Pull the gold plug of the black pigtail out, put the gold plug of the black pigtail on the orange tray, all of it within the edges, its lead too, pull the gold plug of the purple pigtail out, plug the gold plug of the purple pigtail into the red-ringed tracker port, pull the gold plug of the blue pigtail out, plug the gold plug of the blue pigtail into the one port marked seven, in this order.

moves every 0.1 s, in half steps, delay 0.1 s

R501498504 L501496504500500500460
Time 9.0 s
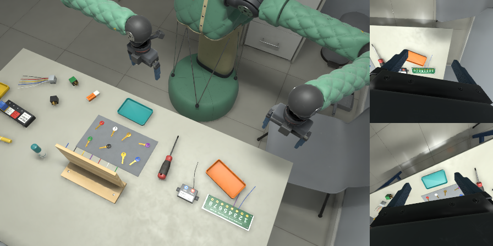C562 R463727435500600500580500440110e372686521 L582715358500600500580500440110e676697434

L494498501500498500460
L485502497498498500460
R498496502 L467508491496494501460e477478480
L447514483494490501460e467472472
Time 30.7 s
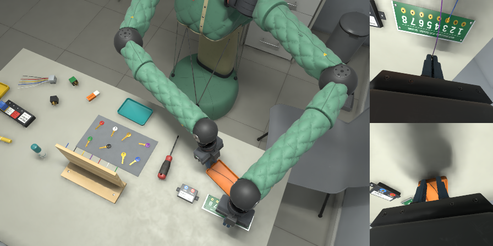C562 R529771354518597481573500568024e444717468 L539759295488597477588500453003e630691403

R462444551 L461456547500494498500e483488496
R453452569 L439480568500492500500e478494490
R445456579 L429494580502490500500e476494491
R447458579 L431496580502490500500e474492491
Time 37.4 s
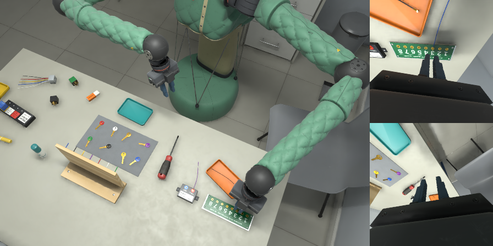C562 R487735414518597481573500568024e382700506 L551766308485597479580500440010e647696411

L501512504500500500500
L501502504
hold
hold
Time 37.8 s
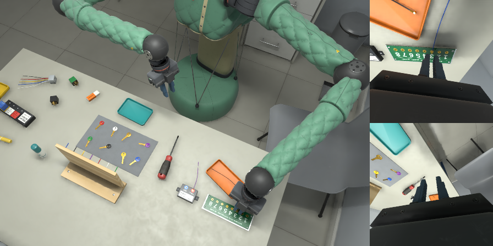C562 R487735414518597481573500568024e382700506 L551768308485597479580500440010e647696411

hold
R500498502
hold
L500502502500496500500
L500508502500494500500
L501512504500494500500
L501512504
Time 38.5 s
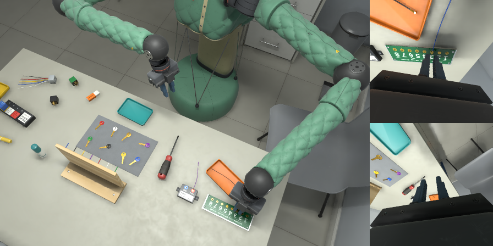C562 R487735414518597481573500568024e382700506 L551769308485597479581500442010e647697411

L501512504500498500500
L498510502
L498504502
hold
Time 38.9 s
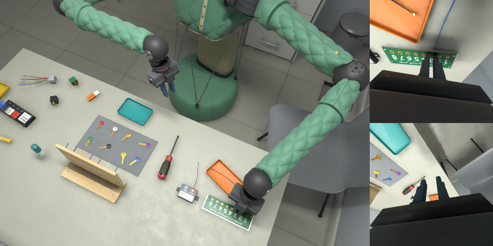C562 R487735414518597481573500568024e382700506 L551773308486597479582500443010e646698410

hold
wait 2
R498496502 L500496502500500500490
hold
hold
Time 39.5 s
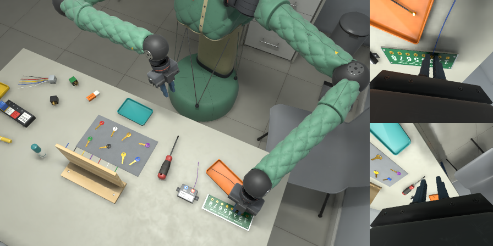C562 R487735414518597481573500568024e382700506 L551773308486597479582500443003e646698410

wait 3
L501490504
L501486504
L501480504
L501476504
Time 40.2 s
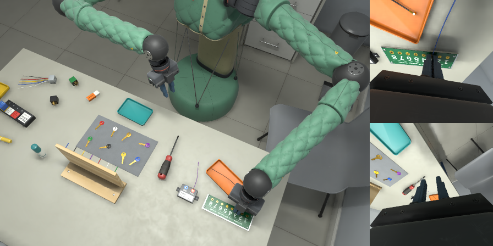C562 R487735414518597481573500568024e382700506 L551772308485597479582500443003e647698410

L499476504
L498482502
hold
hold
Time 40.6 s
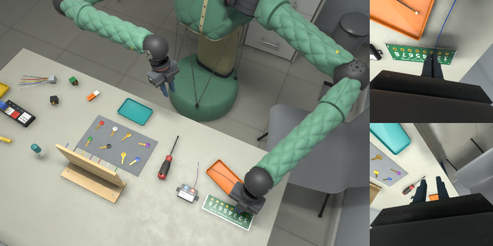C562 R487735414518597481573500568024e382700506 L551769308485597479582500443003e647697411

hold
hold
L501484504
L499470504
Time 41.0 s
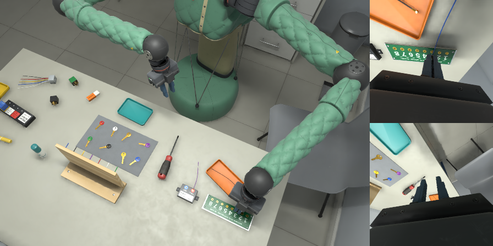C562 R487735414518597481573500568024e382700506 L551769308486597479582500443003e647697411

L497446505e487484495
L493432506500502500500e482478492
L484440510500512498500
L478462513500524498500
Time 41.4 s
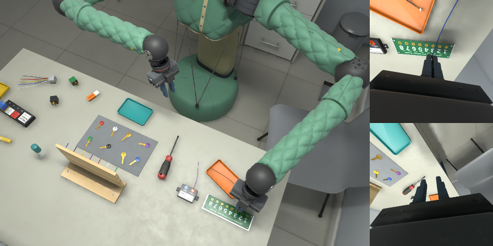C562 R487735414518597481573500568024e382700506 L550760308485597479582500443003e647694411

L476478513500532500500
L480488512500536500500
L478490513500538500500
L478492513500536500500
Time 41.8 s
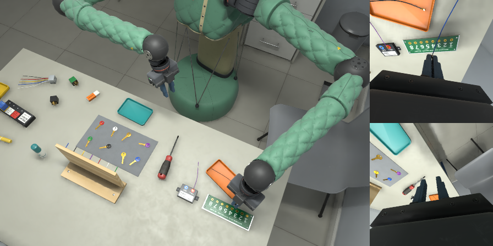C562 R487735414518597481573500568024e382700506 L545755311481597483565499424003e645694410

L477492515500536502500e477498489
L477494515500538502500
L477496515500538500500
L477500515500538500500
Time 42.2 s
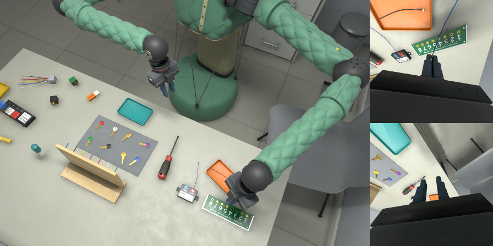C562 R487735414518597481573500568024e382700506 L540754313477597489542500409003e643693409

L479500515498536500500
L483502514500536500500
L484502514500534500500e470500484
L486504511500528500500
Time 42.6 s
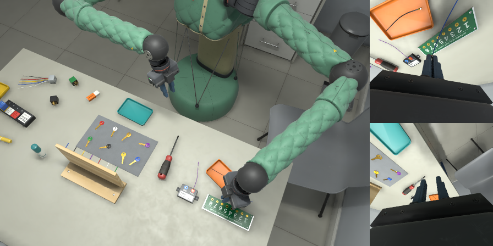C562 R487735414518597481573500568024e382700506 L537755315475597495519500402003e641694408

L486510509500518500500
L484522512500510500500
L488532509
L495536505
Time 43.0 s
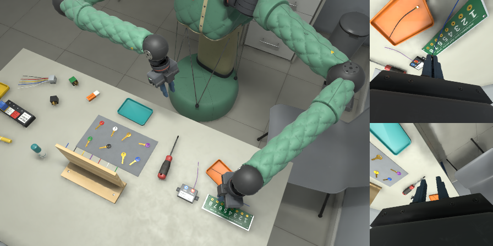C562 R487735414518597481573500568024e382700506 L533758317475597499504500400003e639694406

L499536504
L498532502
L498522502
L501514504e482500492
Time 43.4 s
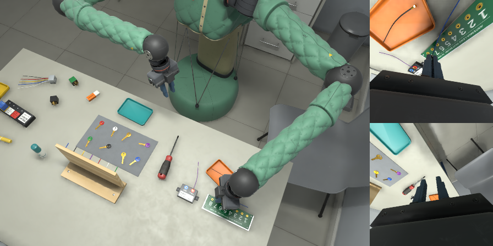C562 R487735414518597481573500568024e382700506 L533767317474597499504500400003e638697406

L501506504e482498492
L498504502e481508490
Le481510490
L501500504
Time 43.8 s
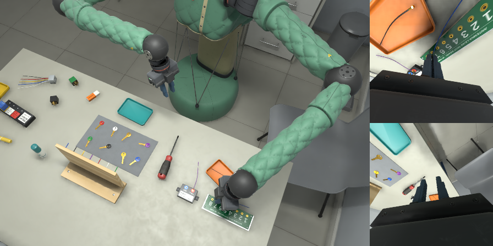C562 R487735414518597481573500568024e382700506 L532770317474597499504500400003e638698405

hold
hold
hold
hold
L500498502
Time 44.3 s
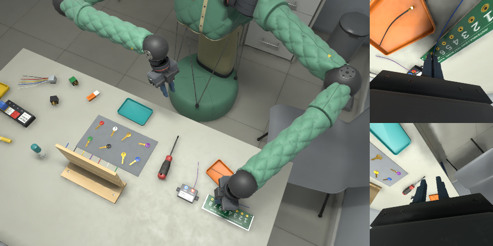C562 R487735414518597481573500568024e382700506 L533770317474597499504500400003e638698406

L500500502
L498502502
L498504502
L500504502
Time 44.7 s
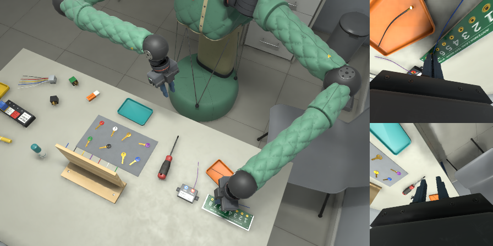C562 R487735414518597481573500568024e382700506 L533771317474597499504500400003e638698405

L500502502
L501504504
L501504504
L500506502
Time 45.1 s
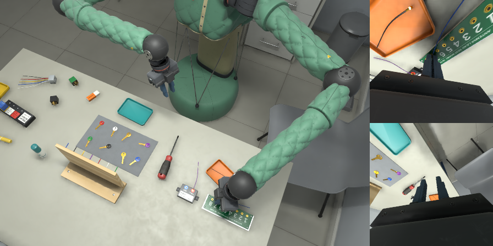C562 R487735414518597481573500568024e382700506 L533773317474597498504500400003e638699405

L500506502
L500506502
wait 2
L501498504
L501496504
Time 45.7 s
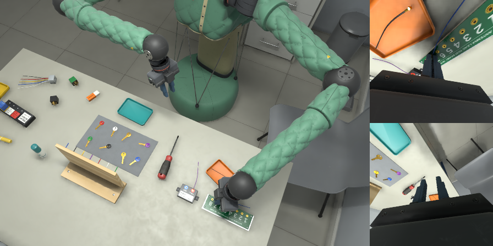C562 R487735414518597481573500568024e382700505 L533773317474597499504500400003e638699405

hold
L501494504
hold
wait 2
L501494504500500500510
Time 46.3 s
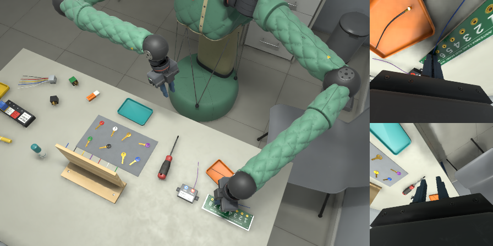C562 R487735414518597481573500568024e382700506 L533773317474597499504500400003e638699405

L501494504500500500507
hold
hold
L498496502
hold
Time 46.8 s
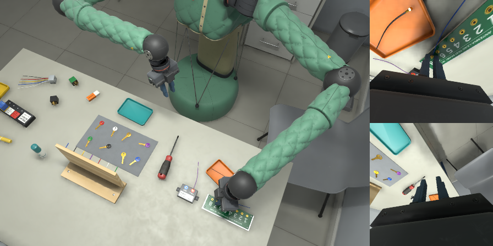C562 R487735414518597481573500568024e382700506 L533773317474597499504500400010e638699405

hold
hold
hold
L500486502
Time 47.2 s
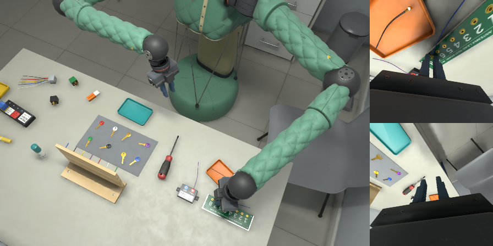C562 R487735414518597481573500568024e382700506 L533773317474597499504500400010e638699405

L501474504
L501454504e484486493
L502434508
L510416518
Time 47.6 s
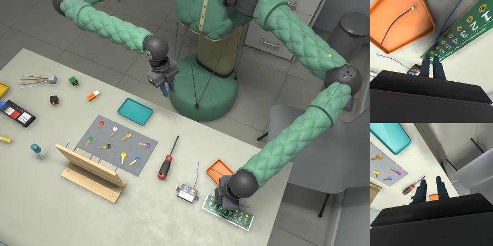C562 R487735414518597481573500568024e382700506 L533767317474597499504500400010e638697406

L520410528
L526418533
L521436532e512488508
L515456523
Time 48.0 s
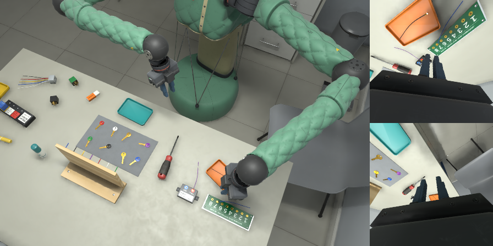C562 R487735414518597481573500568024e382700506 L537750323474597498504499400010e644694409

L508470517
L504486507
hold
L501496504
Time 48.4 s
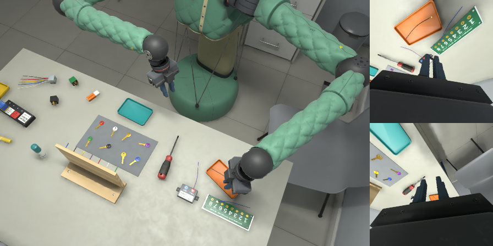C562 R487735414518597481573500568024e382700506 L539746325474597498504500400010e647693411

hold
hold
hold
hold
hold
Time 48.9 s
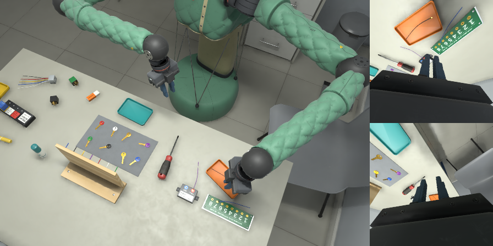C562 R487735414518597481573500568024e382700505 L539746325474597499504500400010e647693412

hold
hold
hold
hold
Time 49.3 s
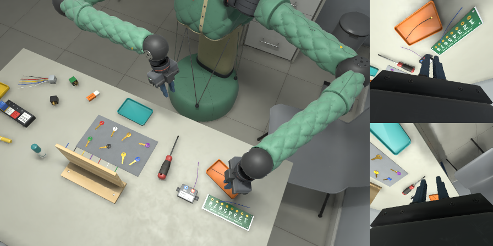C562 R487735414518597481573500568024e382700506 L539746325474597499504500400010e647693412

done
